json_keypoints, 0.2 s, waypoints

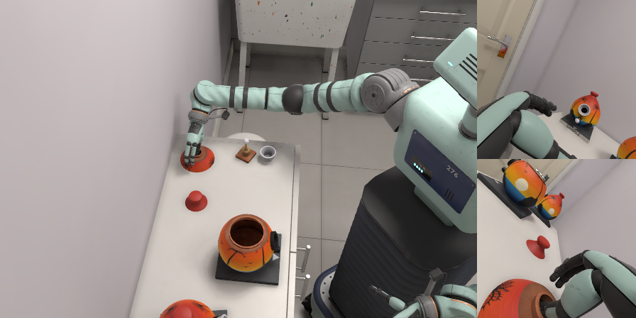R 489 -536 34, 26 22 -94, 70 63 34, 32, tips 13 17 105, 18 61 105, 4 61 105. L 375 132 147, 50 -83 -26, -87 -48 -11, 81, tips 13 10 103, 18 -89 104, 3 -89 105. Base. Camera 827 334 1188, -31 -54 -78, -87 50 0
{"right": {"points": [458.3, -562.7, 147.3, 470.8, -552.0, 25.7, 507.0, -519.6, 43.2], "thumb": [12.8, 16.9, 104.6], "index": [18.2, 61.0, 105.0], "middle": [4.0, 61.3, 105.4]}, "left": {"points": [315.8, 231.1, 177.8, 331.7, 107.3, 140.9, 418.9, 156.0, 152.2], "thumb": [12.7, 10.3, 103.3], "index": [17.8, -89.0, 104.3], "middle": [3.4, -89.5, 105.3]}, "base": [0.0, 0.0, 0.000]}

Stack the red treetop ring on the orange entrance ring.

{"right": {"points": [460.5, -561.6, 140.9, 472.2, -550.8, 19.2, 508.1, -517.8, 36.6], "thumb": [12.9, 16.4, 104.2], "index": [18.1, 61.7, 104.8], "middle": [4.7, 62.0, 104.5]}, "left": {"points": [315.0, 231.4, 178.0, 331.0, 107.6, 141.3, 418.2, 156.3, 152.7]}, "base": [-0.1, 0.0, 0.000]}
